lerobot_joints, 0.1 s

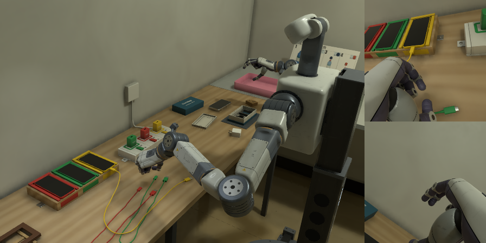R joints -21 42 53 114 90 -48 -32, 458 -521 221, 70 11 -70, 70 10 71, 69, tips 15 5 124, 23 88 126, 6 89 125, -10 40 66, -22 40 59. L joints -8 65 0 121 42 -61 64, 491 375 55, 15 -29 -95, -90 -43 -1, 8, tips 17 -31 106, 18 -63 108, 7 -44 74, -10 -40 66, -21 -39 60. Torso joints 656. Base. Camera -246 1421 894, 45 -78 -44, -85 -52 5
{"right_j1.pos": -21.0, "right_j2.pos": 41.6, "right_j3.pos": 52.6, "right_j4.pos": 113.9, "right_j5.pos": 89.8, "right_j6.pos": -47.8, "right_j7.pos": -31.8, "right_grip.pos": 72, "right_thumb_x.pos": 14.6, "right_thumb_y.pos": 4.8, "right_thumb_z.pos": 124.1, "right_index_x.pos": 23.3, "right_index_y.pos": 88.5, "right_index_z.pos": 125.7, "right_middle_x.pos": 6.2, "right_middle_y.pos": 88.6, "right_middle_z.pos": 125.3, "right_ring_x.pos": -9.8, "right_ring_y.pos": 40.0, "right_ring_z.pos": 65.8, "right_little_x.pos": -21.5, "right_little_y.pos": 39.5, "right_little_z.pos": 59.4, "left_j1.pos": -7.5, "left_j2.pos": 64.6, "left_j3.pos": 0.0, "left_j4.pos": 120.8, "left_j5.pos": 41.9, "left_j6.pos": -60.6, "left_j7.pos": 64.2, "left_grip.pos": 8, "left_thumb_x.pos": 17.4, "left_thumb_y.pos": -30.5, "left_thumb_z.pos": 106.2, "left_index_x.pos": 17.8, "left_index_y.pos": -63.0, "left_index_z.pos": 108.0, "left_middle_x.pos": 6.5, "left_middle_y.pos": -43.6, "left_middle_z.pos": 74.2, "left_ring_x.pos": -10.1, "left_ring_y.pos": -40.2, "left_ring_z.pos": 66.4, "left_little_x.pos": -21.1, "left_little_y.pos": -39.4, "left_little_z.pos": 59.6, "t1.pos": 655.7, "forward.pos": 0.0, "left.pos": 0.0, "turn_left.pos": 0.0}

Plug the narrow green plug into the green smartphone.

{"right_j1.pos": -21.0, "right_j2.pos": 41.6, "right_j3.pos": 52.6, "right_j4.pos": 113.9, "right_j5.pos": 89.7, "right_j6.pos": -47.8, "right_j7.pos": -31.7, "right_grip.pos": 71, "right_thumb_x.pos": 14.0, "right_thumb_y.pos": 5.4, "right_thumb_z.pos": 123.7, "right_index_x.pos": 23.2, "right_index_y.pos": 88.4, "right_index_z.pos": 125.7, "right_middle_x.pos": 6.2, "right_middle_y.pos": 89.2, "right_middle_z.pos": 125.4, "right_ring_x.pos": -9.8, "right_ring_y.pos": 39.9, "right_ring_z.pos": 65.7, "right_little_x.pos": -21.4, "right_little_y.pos": 39.5, "right_little_z.pos": 59.5, "left_j1.pos": -11.7, "left_j2.pos": 66.1, "left_j3.pos": 0.2, "left_j4.pos": 120.1, "left_j5.pos": 45.1, "left_j6.pos": -53.1, "left_j7.pos": 56.2, "left_grip.pos": 8, "left_thumb_x.pos": 17.4, "left_thumb_y.pos": -30.4, "left_thumb_z.pos": 106.2, "left_index_x.pos": 17.8, "left_index_y.pos": -63.5, "left_index_z.pos": 107.7, "left_middle_x.pos": 6.5, "left_middle_y.pos": -43.7, "left_middle_z.pos": 74.3, "left_ring_x.pos": -10.2, "left_ring_y.pos": -40.7, "left_ring_z.pos": 66.4, "left_little_x.pos": -20.9, "left_little_y.pos": -39.5, "left_little_z.pos": 59.7, "t1.pos": 655.7, "forward.pos": 0.0, "left.pos": 0.1, "turn_left.pos": 0.0}
